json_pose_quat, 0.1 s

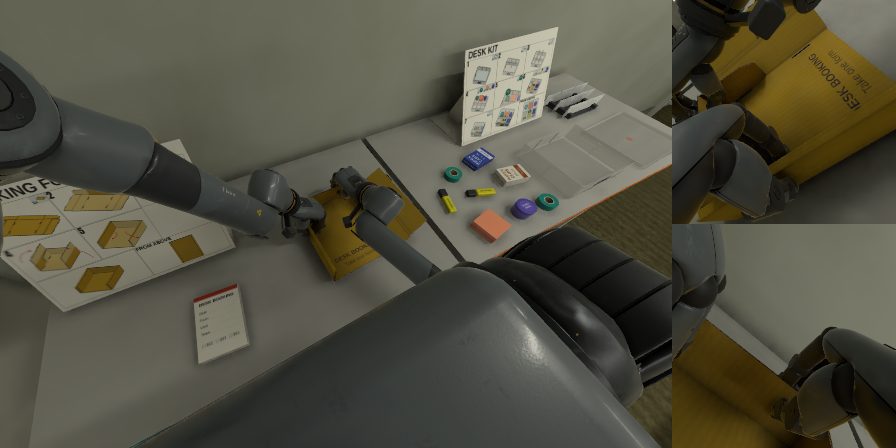R 532 -266 43, 46 1 -89, 89 5 46, 0, tips 16 41 122, 24 55 124, 6 55 124, -13 56 121. L 444 -126 33, -1 19 -98, -10 98 19, 4, tips 17 -39 122, 25 -58 123, 6 -61 123, -14 -62 120. Base. Head -28 58. Camera 108 -33 617, 47 -25 -85, -47 -88 0
{"right": {"position": [0.532, -0.266, 0.043], "rotation": [0.168, 0.668, 0.705, 0.166], "gripper": 0.000, "thumb": [0.016, 0.041, 0.122], "index": [0.024, 0.055, 0.124], "middle": [0.006, 0.055, 0.124], "ring": [-0.013, 0.056, 0.121]}, "left": {"position": [0.444, -0.126, 0.033], "rotation": [0.000, 0.051, -0.994, -0.095], "gripper": 0.004, "thumb": [0.017, -0.039, 0.122], "index": [0.025, -0.058, 0.123], "middle": [0.006, -0.061, 0.123], "ring": [-0.014, -0.062, 0.120]}, "base": [0.000, 0.000, 0.000], "head": [-0.489, 1.011]}

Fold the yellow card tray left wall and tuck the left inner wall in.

{"right": {"position": [0.533, -0.266, 0.035], "rotation": [0.168, 0.670, 0.704, 0.164], "thumb": [0.022, 0.075, 0.103], "index": [0.022, 0.033, 0.113], "middle": [0.006, 0.044, 0.119], "ring": [-0.012, 0.049, 0.118]}, "left": {"position": [0.446, -0.125, 0.028], "rotation": [-0.002, 0.051, -0.996, -0.073], "gripper": 0.000, "thumb": [0.021, -0.068, 0.107], "index": [0.024, -0.041, 0.116], "middle": [0.006, -0.051, 0.119], "ring": [-0.014, -0.060, 0.119]}}
